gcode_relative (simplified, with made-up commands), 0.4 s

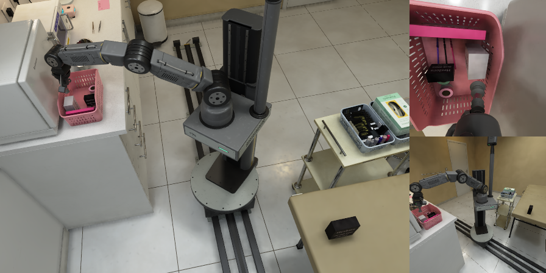R 380 -582 1050, 11 -19 -98, 88 -44 19, 40. Base. Camera 831 522 1999, -48 -37 -80, -56 83 -5

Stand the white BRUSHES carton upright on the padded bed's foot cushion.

G91 G1 X8.3 Y2.3 Z-33.3 A7.4 B3.0 C0.7 S0.0
